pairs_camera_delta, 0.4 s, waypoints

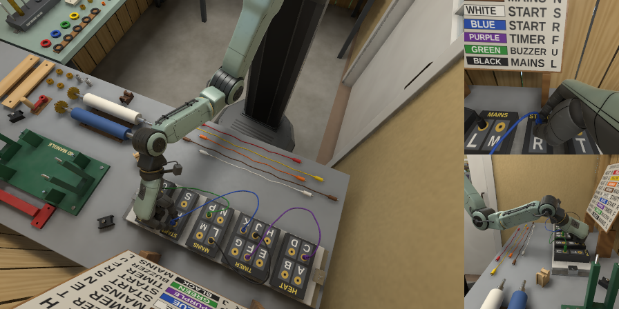R -188 207 738, 41 63 66, -62 72 -31, 0, tips 19 43 149, 22 68 150, 8 54 76, -14 52 68. Base. Camera 852, 2 -41 -91

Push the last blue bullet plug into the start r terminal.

position x=+0 y=+6 z=+14 rotation rx=+0.5 ry=+0.0 rz=+0.0 grip=+1 thumb thumb_x=+4 thumb_y=+34 thumb_z=-14 index index_x=+7 index_y=-33 index_z=-16 middle middle_x=+0 middle_y=+0 middle_z=+0 ring ring_x=+0 ring_y=+0 ring_z=-1 | base forward=+0 left=+0 turn_left=+0.0
